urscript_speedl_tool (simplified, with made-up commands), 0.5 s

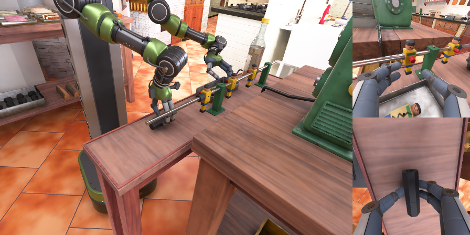R -21 436 590, 12 99 -11, 68 -16 -72, 23, tips 0 -20 144, 12 20 146, -12 20 146. L 237 353 829, 30 35 -89, -95 0 -32, 43, tips 0 31 145, 12 -29 147, -12 -29 147. Base. Camera 466, 4 58 81, 100 -6 0

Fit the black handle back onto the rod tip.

right: speedl(in_tool([-0.153, 0.023, -0.065, -0.31, 0.01, -0.01]), a=5)
right: rq_move(240)
right: set_thumb([0.000, 0.000, 0.000])
right: set_index([0.000, 0.000, 0.000])
right: set_middle([0.000, 0.000, 0.000])
left: speedl(in_tool([0.000, 0.000, -0.001, 0.00, 0.00, 0.00]), a=5)
left: rq_move(167)
left: set_thumb([0.000, 0.000, 0.000])
left: set_index([0.000, 0.000, 0.000])
left: set_middle([0.000, 0.000, 0.000])
set_base([0.000, 0.000, 0.000])
